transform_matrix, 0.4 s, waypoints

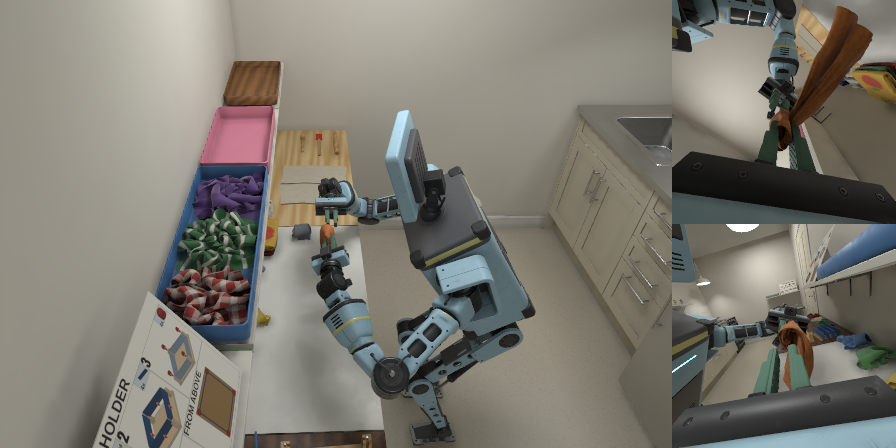R 452 -84 303, 1 100 1, 100 -1 -1, 14. L 464 7 301, 0 -100 0, 90 0 -43, 15. Base. Camera 518 1239 1348, -5 -78 -62, -100 5 2
right matrix: 0.011 1.000 0.008 0.452 -0.008 -0.008 1.000 -0.084 1.000 -0.011 0.008 0.303; gripper: 0.014
left matrix: -0.428 0.904 -0.004 0.464 0.003 -0.002 -1.000 0.007 -0.904 -0.428 -0.002 0.301; gripper: 0.015
base: 0.000 0.000 0.000

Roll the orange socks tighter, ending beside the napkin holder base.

right matrix: 0.206 0.978 0.009 0.453 0.005 -0.010 1.000 -0.088 0.978 -0.206 -0.007 0.305; gripper: 0.018
left matrix: -0.219 0.976 0.011 0.463 -0.014 0.009 -1.000 0.007 -0.976 -0.219 0.012 0.301; gripper: 0.013
